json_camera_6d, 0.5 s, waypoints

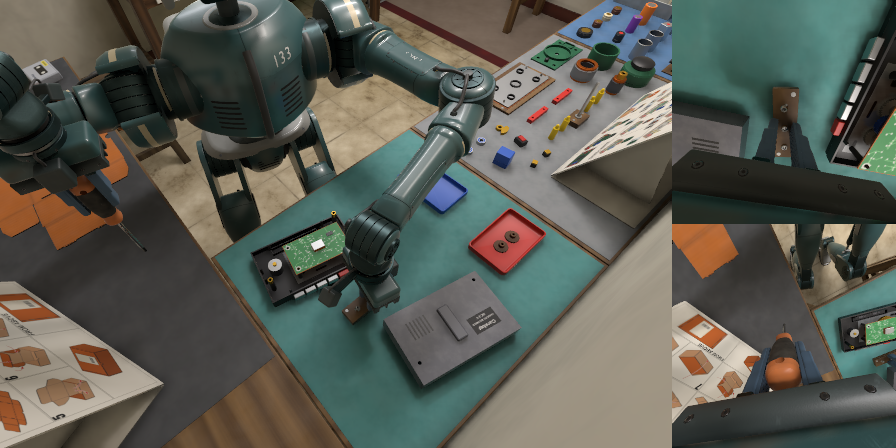R -358 -34 561, 4 54 84, 91 -37 19, 32. L 61 136 691, 5 56 83, -45 -72 52, 18. Base. Camera 676, -5 -56 -83
{"right": {"position": [-0.358, -0.034, 0.561], "rotation": [-0.414, -0.757, 0.505, 0.909, -0.369, 0.194], "gripper": 0.032}, "left": {"position": [0.061, 0.136, 0.691], "rotation": [-0.890, 0.400, -0.219, -0.453, -0.724, 0.520], "gripper": 0.018}, "base": [0.000, 0.000, 0.000]}

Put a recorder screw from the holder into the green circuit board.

{"right": {"position": [-0.358, -0.034, 0.561], "rotation": [-0.414, -0.757, 0.505, 0.909, -0.369, 0.194], "gripper": 0.001}, "left": {"position": [0.060, 0.130, 0.683], "rotation": [-0.890, 0.400, -0.219, -0.453, -0.723, 0.521], "gripper": 0.000}, "base": [0.000, 0.000, 0.000]}
